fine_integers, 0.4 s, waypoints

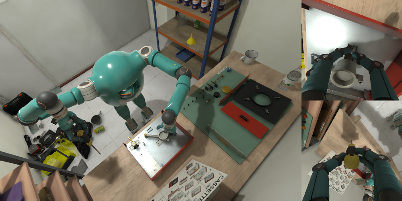R 365 -363 298, 34 -1 -94, -74 61 -28, 22, tips 0 -21 144, 12 17 146, -12 20 146. L 543 22 48, -7 1 -100, 95 32 -6, 34, tips 0 9 146, 12 -11 147, -12 -74 147. Base. Camera 836 -185 972, -50 24 -83, 60 79 -13
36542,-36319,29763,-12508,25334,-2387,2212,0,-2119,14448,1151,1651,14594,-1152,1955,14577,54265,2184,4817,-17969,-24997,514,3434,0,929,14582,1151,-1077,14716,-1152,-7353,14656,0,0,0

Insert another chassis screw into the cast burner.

36508,-36406,29822,-12627,25306,-2323,829,0,1408,12538,1152,-1456,12891,-1151,-1312,12808,54251,2152,4124,-18088,-24931,496,3304,0,872,14537,1152,-982,14679,-1152,-7389,14643,4,-4,3
